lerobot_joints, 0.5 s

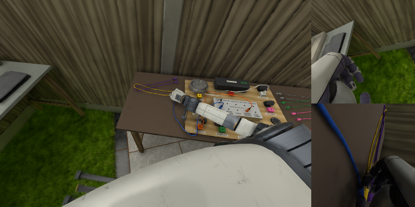R joints 2 48 -29 97 -8 -29 -2, 551 -376 808, 54 -55 -64, 71 70 0, 10, tips 18 29 106, 18 65 108, 6 43 74, -10 40 66, -22 39 59. L joints -19 63 51 125 73 -92 12, 390 469 1137, 0 0 -100, -100 1 0, 10, tips 17 -29 107, 18 -65 108, 6 -43 74, -10 -40 66, -21 -40 59. Torso joints 773. Base. Head -22 55. Camera 117 -27 1474, 53 -22 -82, -38 -93 0
{"right_j1.pos": 2.1, "right_j2.pos": 47.5, "right_j3.pos": -29.2, "right_j4.pos": 96.9, "right_j5.pos": -7.6, "right_j6.pos": -29.4, "right_j7.pos": -2.3, "right_grip.pos": 10, "right_thumb_x.pos": 17.9, "right_thumb_y.pos": 29.5, "right_thumb_z.pos": 106.3, "right_index_x.pos": 17.7, "right_index_y.pos": 64.6, "right_index_z.pos": 108.1, "right_middle_x.pos": 6.4, "right_middle_y.pos": 43.5, "right_middle_z.pos": 73.9, "right_ring_x.pos": -9.9, "right_ring_y.pos": 40.3, "right_ring_z.pos": 65.7, "right_little_x.pos": -21.6, "right_little_y.pos": 39.0, "right_little_z.pos": 59.2, "left_j1.pos": -18.6, "left_j2.pos": 62.7, "left_j3.pos": 50.9, "left_j4.pos": 124.8, "left_j5.pos": 73.4, "left_j6.pos": -92.0, "left_j7.pos": 12.0, "left_grip.pos": 10, "left_thumb_x.pos": 17.4, "left_thumb_y.pos": -29.0, "left_thumb_z.pos": 106.6, "left_index_x.pos": 17.9, "left_index_y.pos": -64.7, "left_index_z.pos": 107.8, "left_middle_x.pos": 6.2, "left_middle_y.pos": -43.1, "left_middle_z.pos": 74.4, "left_ring_x.pos": -9.7, "left_ring_y.pos": -40.1, "left_ring_z.pos": 65.9, "left_little_x.pos": -21.5, "left_little_y.pos": -39.5, "left_little_z.pos": 59.4, "t1.pos": 773.2, "forward.pos": 0.0, "left.pos": 0.0, "turn_left.pos": 0.0, "pan.pos": -22.2, "tilt.pos": 54.9}

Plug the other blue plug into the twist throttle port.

{"right_j1.pos": 1.9, "right_j2.pos": 46.1, "right_j3.pos": -29.1, "right_j4.pos": 94.9, "right_j5.pos": -8.9, "right_j6.pos": -28.0, "right_j7.pos": -2.2, "right_grip.pos": 10, "right_thumb_x.pos": 17.1, "right_thumb_y.pos": 29.7, "right_thumb_z.pos": 107.0, "right_index_x.pos": 16.9, "right_index_y.pos": 64.9, "right_index_z.pos": 108.0, "right_middle_x.pos": 6.4, "right_middle_y.pos": 43.3, "right_middle_z.pos": 73.5, "right_ring_x.pos": -9.9, "right_ring_y.pos": 40.3, "right_ring_z.pos": 65.8, "right_little_x.pos": -21.3, "right_little_y.pos": 39.0, "right_little_z.pos": 58.5, "left_j1.pos": -18.6, "left_j2.pos": 62.9, "left_j3.pos": 50.7, "left_j4.pos": 124.7, "left_j5.pos": 73.4, "left_j6.pos": -91.9, "left_j7.pos": 12.2, "left_grip.pos": 10, "left_thumb_x.pos": 17.2, "left_thumb_y.pos": -28.9, "left_thumb_z.pos": 106.6, "left_index_x.pos": 17.4, "left_index_y.pos": -64.5, "left_index_z.pos": 107.9, "left_middle_x.pos": 6.1, "left_middle_y.pos": -43.2, "left_middle_z.pos": 74.1, "left_ring_x.pos": -9.6, "left_ring_y.pos": -40.2, "left_ring_z.pos": 66.3, "left_little_x.pos": -21.3, "left_little_y.pos": -39.6, "left_little_z.pos": 59.5, "t1.pos": 773.1, "forward.pos": 0.0, "left.pos": 0.1, "turn_left.pos": 0.0, "pan.pos": -22.2, "tilt.pos": 54.9}
